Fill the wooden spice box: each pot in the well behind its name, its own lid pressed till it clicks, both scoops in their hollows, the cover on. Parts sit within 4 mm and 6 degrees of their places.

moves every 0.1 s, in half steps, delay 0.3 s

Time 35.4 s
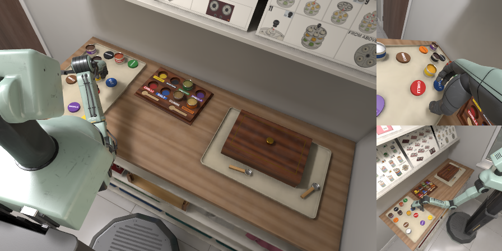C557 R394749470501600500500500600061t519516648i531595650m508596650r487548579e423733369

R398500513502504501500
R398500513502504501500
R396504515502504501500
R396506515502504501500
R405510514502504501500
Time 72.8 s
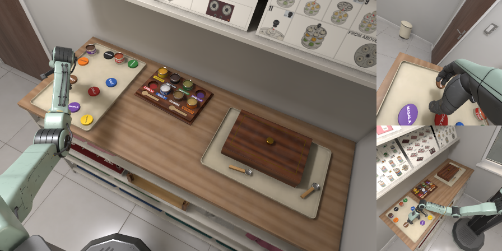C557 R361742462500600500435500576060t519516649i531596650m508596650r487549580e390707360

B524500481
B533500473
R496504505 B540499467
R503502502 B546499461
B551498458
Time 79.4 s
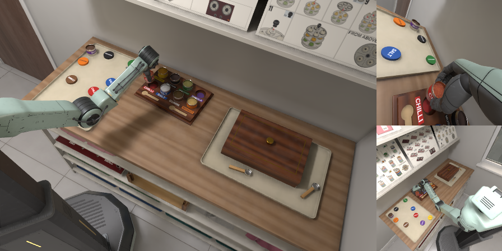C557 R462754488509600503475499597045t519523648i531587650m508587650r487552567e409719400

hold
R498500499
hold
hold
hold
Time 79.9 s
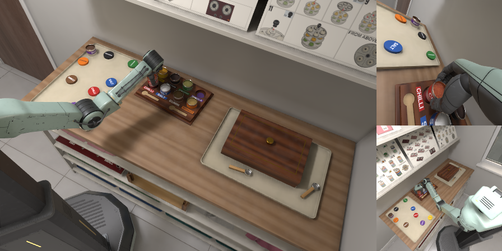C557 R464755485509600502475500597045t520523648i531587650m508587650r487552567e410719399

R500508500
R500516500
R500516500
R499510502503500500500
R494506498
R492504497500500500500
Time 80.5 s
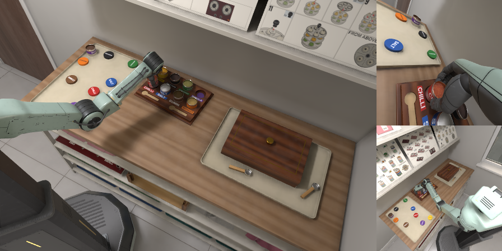C557 R464758486509600502475500597045t519523648i531587650m508587650r487552567e410719399

R497504500498500506500
R506508502496500512500
R509510502497500513500
R507510501500500510500
R504504498499502504500
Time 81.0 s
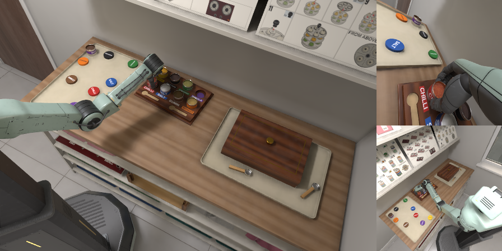C557 R463760486505600502475500597045t519523648i531587650m508587650r487552567e411718399

R500500500
hold
hold
hold
hold
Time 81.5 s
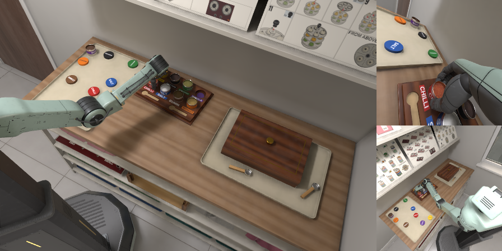C557 R464761486500600501476499597045t519523648i531587650m508587650r487552567e413715400

R500502500t501514498i499493499m500493498
R500504500t500501500i500499500m500499500
Rt500499500i500501500m500501500
R501496498
R501482498t500500499i500501500m500501500
R500462500i500501500m500501500
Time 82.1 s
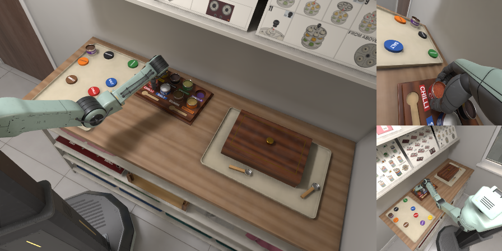C557 R464762486500600501476499597047t519521649i531587650m508588650r487552567e413715400

R497432500t500496500i500505500m500505500r500500501
R497412500t500498501i500503500m500503500r500499503
R500424500497498500500t500496501i500505500m500505500r500498507
R500452500r500497508
R500478500i500503500r500498507
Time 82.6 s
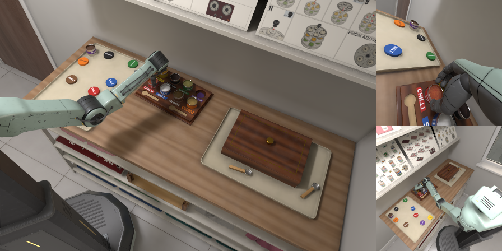C557 R464751486501600501476499597054t519519648i531591650m508592650r487551568e414713401

R500494500r500499505
Rr500500503
hold
hold
B500500497
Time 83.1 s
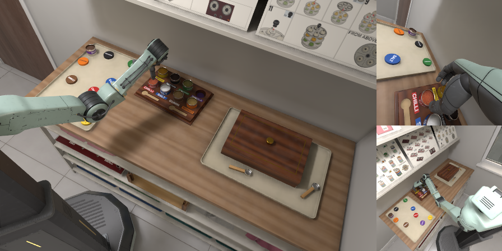C557 R464742486500600500475500597060t519516649i531595650m508596650r487548578e416710403

B501500491
B501500483
B501500478
R501500498 B500500471
B500500465
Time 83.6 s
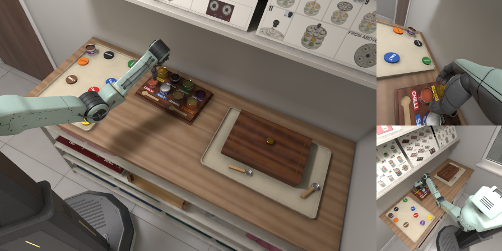C557 R468742483500600500478500598060t519516649i531595650m508596650r487548579e418710401

B500500459
R501498498 B501500454
B501500450
R500500500500502500500 B500500446
R500500500 B500500443
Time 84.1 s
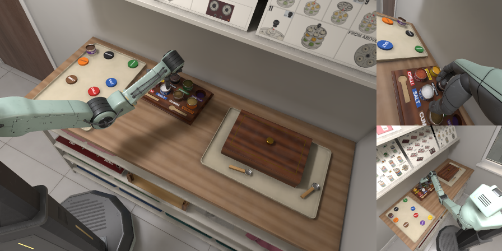C557 R489741466500600500492500600060t519516649i531595650m508596650r487548579e428710393

B500500438
B500500436
B500500434
B501500434
R498500499 B501500433
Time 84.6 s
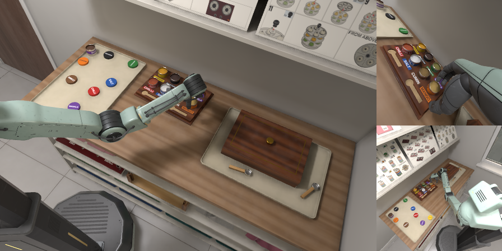C557 R517741434500600500516500599060t519516649i531595650m508596650r487548579e440710377

B500500433
B500500434
B500500435
B500499437
B500499440
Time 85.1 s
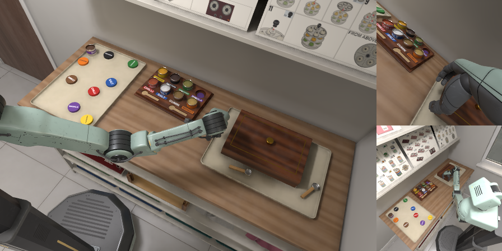C557 R539742392500600500541500591060t519516649i531595650m508596650r487548579e450710356

B500499444
B500499447
B500499452
B500499457
R500500503 B500499462
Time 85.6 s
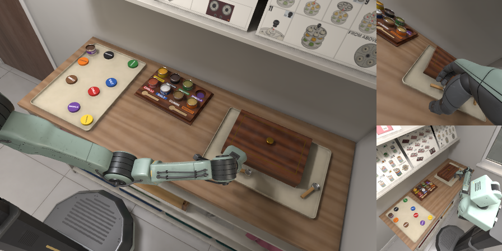C557 R548742350500600500560500580060t519516649i531595650m508596650r487548579e453710336

B500499468
B499499474
R499498502 B499499480
R499498502 B500499486
R500500503 B500499493
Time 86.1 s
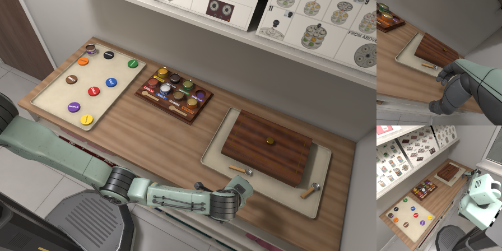C557 R550742325500600500571500571060t519516649i531595650m508596650r487548579e453710323

B496499504
B487499517
B477499529
R494496498 B468498534
R495496496501498498500 B464499537
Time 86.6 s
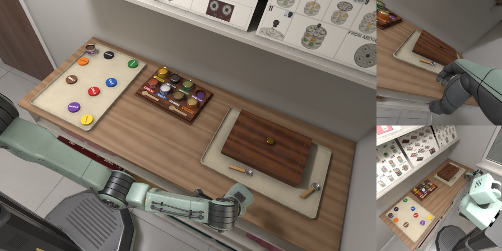C557 R549742326499600500570501571060t519516649i531595650m508596650r487548579e452710322

B465499536
R503500500500500500500 B472499530
B481500519
R502502501 B493500504
B508500501
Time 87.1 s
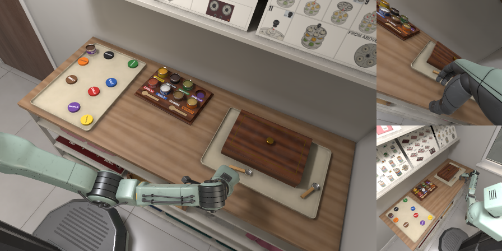C557 R537741340500600500557500582060t519516649i531595650m508596650r487548579e443710322

B523500508
B536501520
B543502525
R501502511 B542502523
R499498502 B534502517
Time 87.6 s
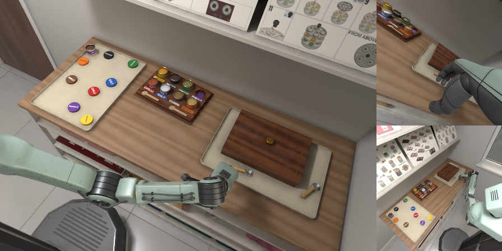C557 R540741347500600501556499583060t519516649i531595650m508596650r487548579e446711329

R497496490 B521502511
hold
hold
hold
hold
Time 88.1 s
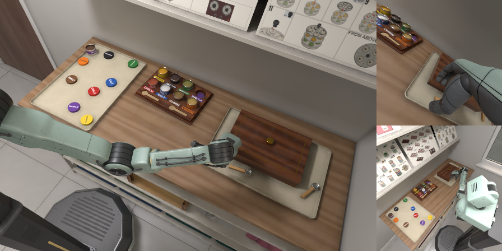C557 R544742373500600499551501586060t519516649i531595650m508596650r487548579e451710348

hold
hold
hold
R489500507 B500500500
R477500523
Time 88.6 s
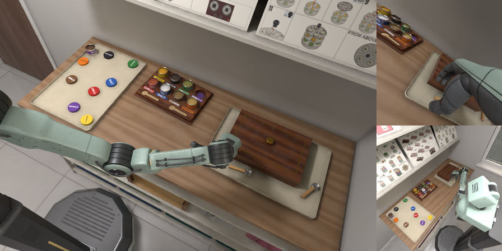C557 R544742372500600500552500586060t519516649i531595650m508596650r487548579e451710347

R458504543
R443504559
R431504570500498500500
R425504576500496500500
R423504577500496503500
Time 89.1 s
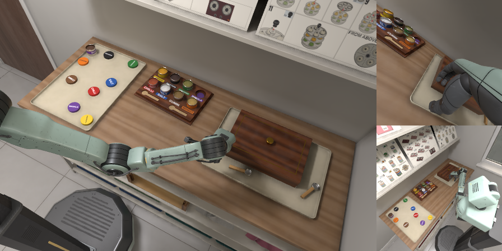C557 R536742380501600500552500586060t519516649i531595650m508596650r487548579e445719352

R422504579500496503500
R422506579500496503500
R423506577500496503500
R423504577502494501500
R423504577
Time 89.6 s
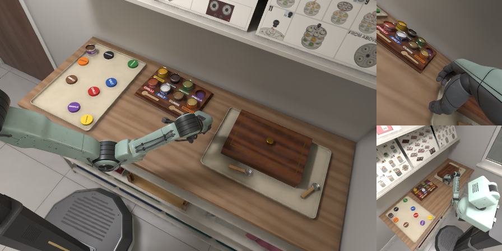C557 R514743401501600500549500587060t519516649i531595650m508596650r487548579e431731362

R423504577500496503500
R425504578500496503500
R425504578500496500500
R423504577500494500500
R423504577
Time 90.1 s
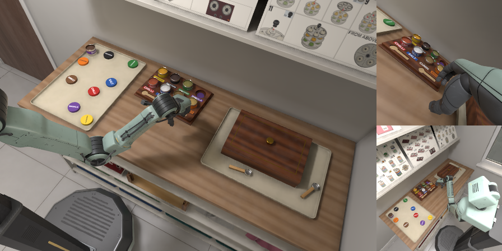C557 R493744423500600500546500589060t519516649i531595650m508596650r487548579e419738370

R423504577502496501500
R423504577502496501500
R423504577502496501500
R423504577502496501500
R423504577500494500500
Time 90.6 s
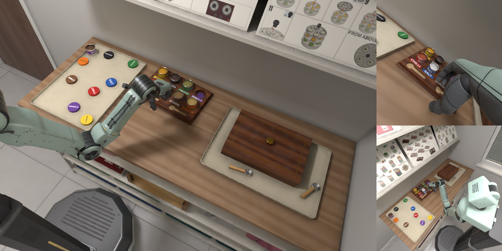C557 R472745445501600500542500591060t519516649i531595650m508596650r487548579e407742378

R423504577
R423504577502496501500
R425504576502496501500
R425504576502496501500
R423504577502496501500
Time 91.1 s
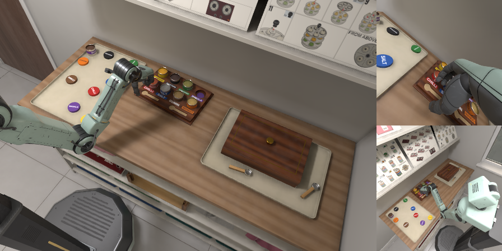C557 R450747466500600499538500592060t519516649i531595650m508596650r487548579e398743386

R423504577500494500500
R423504577
R423504577503496500500
R425504576503496500500
R425502576502496501500
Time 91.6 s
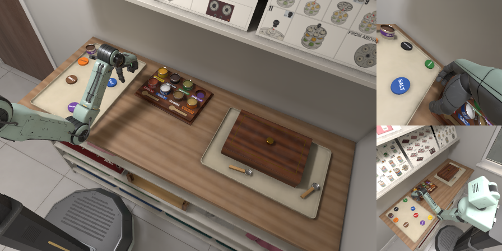C557 R429748488500600499535501594060t519516649i531595650m508596650r487548579e391740396

R423504577502496501500
R423504577503496500500
R423504577503496500500
R423502577502496501500
R425502576500496500500
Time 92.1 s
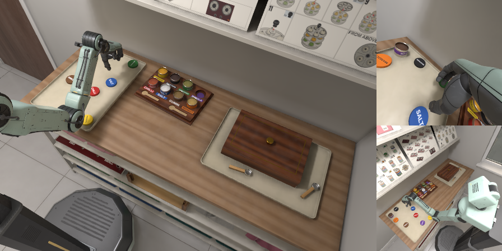C557 R409749507500600499532501595060t519516649i531595650m508596650r487548579e385737406

R423504577503496500500
R426506577503496500500
R426506577
R430506572503498500500
R437510563
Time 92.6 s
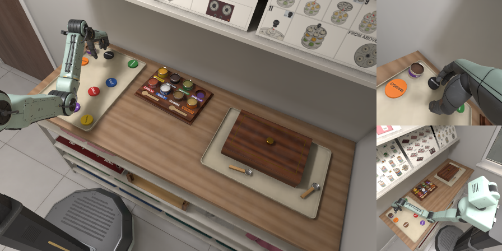C557 R386751531500600499528501596060t519516649i531595650m508596650r487548579e374726422

R458510543
R477508525
R491506511
R500502503
hold
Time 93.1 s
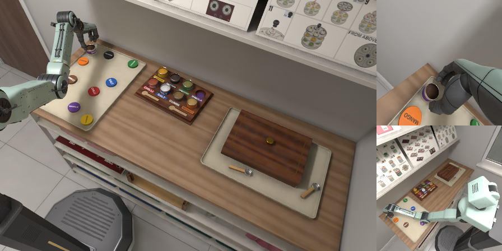C557 R371753545500600499527501596060t519516649i531595650m508596650r487548579e368715432

hold
hold
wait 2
R501498498
hold
hold
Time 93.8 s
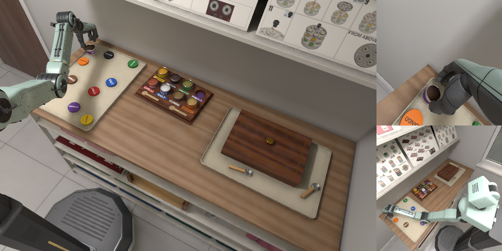C557 R371753546500600500527500596060t519516649i531595650m508596650r487548579e368715432

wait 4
R499512502500498500500
R499526502t500502500i500498500m500498500
R500536500t500505500i500495500m500494500
R500538500t500505500
R500532500t500505500i500495500m500494500
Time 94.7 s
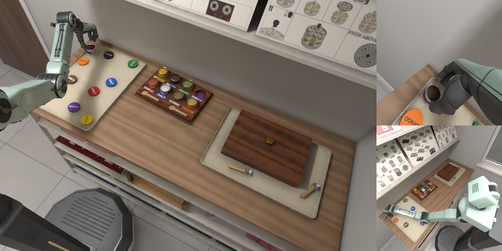C557 R371755546500600500526500597060t519516649i531595650m508596650r487548579e368716431

R500522500t500504500i500495500m500494500
Rt500499500i500495500m500499500
Rt500501499i499500500m500499499
R500502500t501512498i499496499m500495498r500500499
Rt502524495i499491498m500489497r500500496
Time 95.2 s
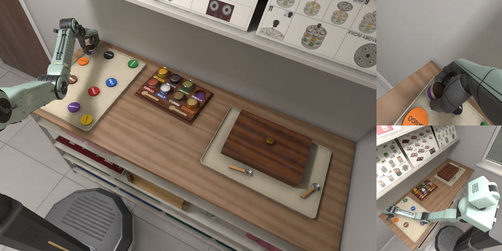C557 R371763546500600500526500597048t519521649i531588650m508588651r487548579e368717430

Rt502530493i499487497m500486496
Rr500500496
Ri499486498m500486496r500500497
Rr500500497
R500496500i498487497r500501497
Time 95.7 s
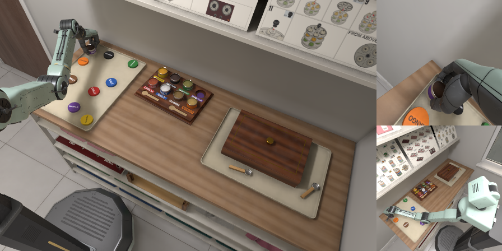C557 R371763546500600500526500597045t520523648i531587650m508587650r487548575e368717430

R500486500
R504470498i498487497r500501497
R520446491500502500500
R541432481499504502500m499486496r500501497
R565436470497506500500
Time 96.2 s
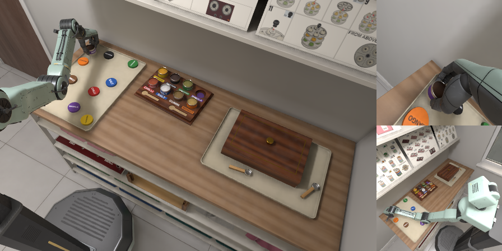C557 R371761546500600500526500597045t519523648i531587650m508587650r487549571e368717430

R585450460498510499500
R596466456498512499500r500501499
R600478454497512498500
R601488453497512498500
R601494453498512499500
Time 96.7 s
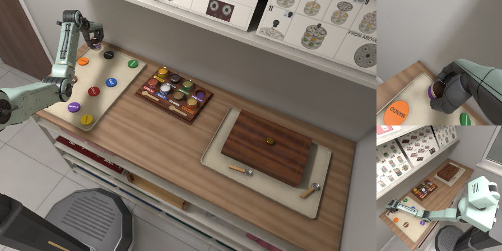C557 R387746539501600500532500595045t519523648i531587650m508587650r487550568e376720428

R603498454497512498500
R603498454497512498500
R601500453498512499500
R600500452498512499500
R601500453497512498500
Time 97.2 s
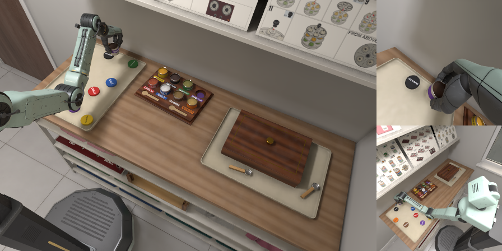C557 R415743526502600499543500590045t519523648i531587650m508587650r487551567e387723422

R600500454498512496500
R600500454500512497500
R600498454498512499500
R601498453497512498500
R601498453498512496500
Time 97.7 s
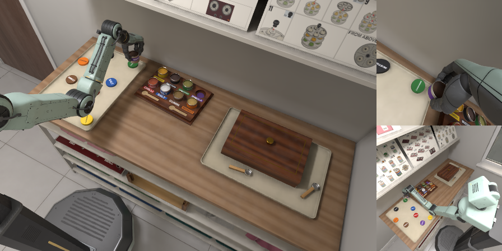C557 R444744513503600497553501585045t519523648i531587650m508587650r487551567e399725416

R600500454500512497500
R600500454500512497500
R599500453498512499500
R599498453500512497500
R601498453498512496500
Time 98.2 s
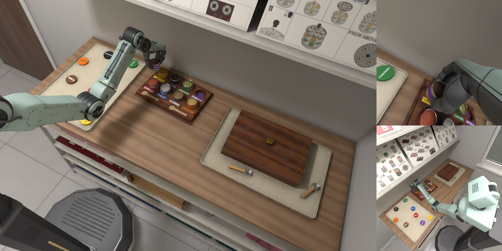C557 R472744500504600496562501578045t519523648i531587650m508587650r487551567e411722411

R601500453498512496500
R600502454500512497500
R599506453500512497500
R599510453500512497500
R593516457500510497500
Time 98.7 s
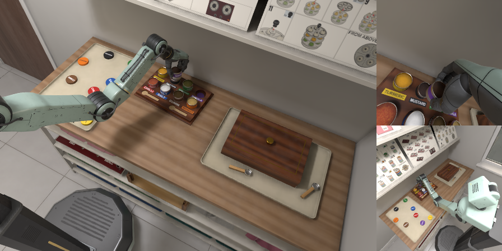C557 R500744486505600493571501571045t519523648i531587650m508587650r487551567e424716408

R576528466500506497500
R553538475
R527538488
R507532498
R496518502
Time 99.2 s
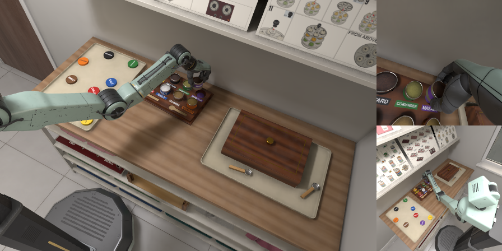C557 R525750475505600492576501564045t519523648i531587650m508587650r487551567e436707404

hold
R499498502
hold
hold
hold
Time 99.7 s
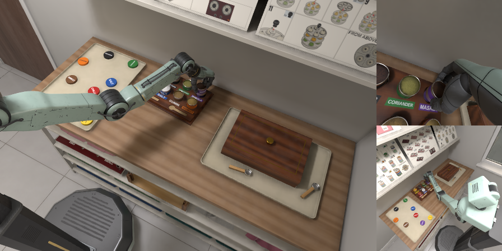C557 R527755474506600492576500564045t519523648i531587650m508587650r487551567e436708403

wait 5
R498508499
R500514497503502500500
R501514498
R501510498
R498506503
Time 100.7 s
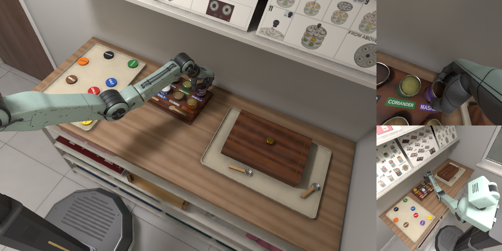C557 R527757474506600493577500564045t519523648i531587650m508587650r487551567e435709403

R495504506
R498504503505500504500
R501508496509500507500
R503512492511500509500
R505514494508500506500
